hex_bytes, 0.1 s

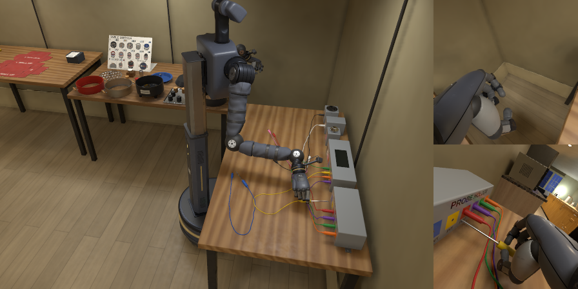R 404 1147 1074, 17 90 -39, -14 -37 -92, 3, tips 18 33 107, 18 57 108, 6 45 62, -11 44 56, -22 42 50. L 278 1007 2146, 24 94 -25, -72 0 -70, 12, tips 17 -27 107, 17 -66 108, 6 -44 74, -10 -40 66, -21 -39 60. Base. Camera 2032, -1 60 80, 100 1 0

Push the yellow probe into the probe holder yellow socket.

82680180380D7A37D2FFF800800800800800800800800800800800800800800800800800800800800800DEF800800800800800800800800800800800800800800800800800800
